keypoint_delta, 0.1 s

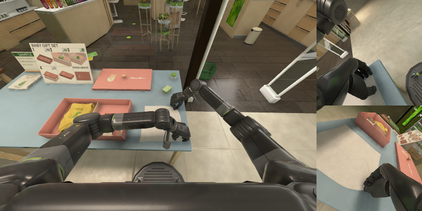R 119 600 429, 0 100 0, -100 0 2, 0, tips 15 38 126, 23 52 126, 3 48 125, -12 47 122, -27 49 109. L 120 589 206, -1 100 0, -100 -1 2, 32, tips 15 -23 125, 21 -70 125, 4 -70 126, -13 -71 122, -28 -73 109. Base. Head 0 52. Camera 615, 0 80 60, 100 0 0

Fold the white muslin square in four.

R501503500500500500500500500t504536482i496480491m502491495r500500500l500501500 L503499501495500501504500500t500500500i500500500m500500500r500499500l500500500
